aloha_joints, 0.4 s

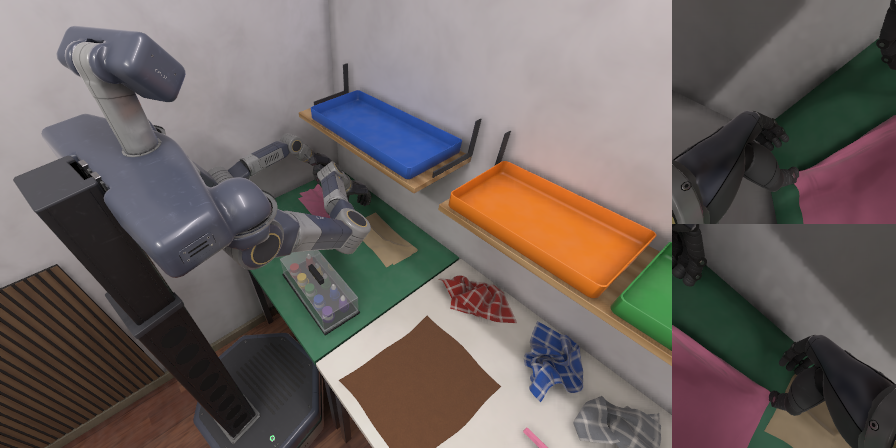R joints 1 57 -74 52 20 -63 66, 632 3 54, 1 0 -100, 99 -11 1, 42, tips 15 19 124, 21 75 125, 4 75 125, -13 75 121, -28 78 109. L joints 18 45 -31 50 28 -53 -11, 681 211 55, 2 -1 -100, -97 23 -2, 42, tips 15 -19 124, 21 -76 126, 4 -75 126, -12 -76 122, -28 -78 109. Torso joints 601. Base. Camera -118 -653 915, 50 51 -69, 67 -74 -6
[0.321, 0.794, -0.535, 0.867, 0.492, -0.923, -0.193, 0.43, 0.015, -0.019, 0.124, 0.021, -0.076, 0.126, 0.004, -0.075, 0.126, -0.012, -0.076, 0.122, -0.028, -0.078, 0.109, 0.023, 1.001, -1.292, 0.912, 0.356, -1.093, 1.160, 0.43, 0.015, 0.019, 0.124, 0.021, 0.075, 0.125, 0.004, 0.075, 0.125, -0.013, 0.075, 0.121, -0.028, 0.078, 0.109, 0.601, 0.000, 0.000, 0.000]

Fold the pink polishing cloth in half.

[0.326, 0.786, -0.536, 0.876, 0.490, -0.925, -0.194, 0.43, 0.015, -0.018, 0.125, 0.021, -0.075, 0.126, 0.004, -0.075, 0.126, -0.012, -0.076, 0.122, -0.027, -0.078, 0.109, 0.023, 0.995, -1.297, 0.927, 0.341, -1.102, 1.175, 0.44, 0.015, 0.019, 0.124, 0.021, 0.076, 0.125, 0.004, 0.075, 0.125, -0.012, 0.076, 0.122, -0.027, 0.077, 0.109, 0.601, 0.000, 0.000, 0.000]
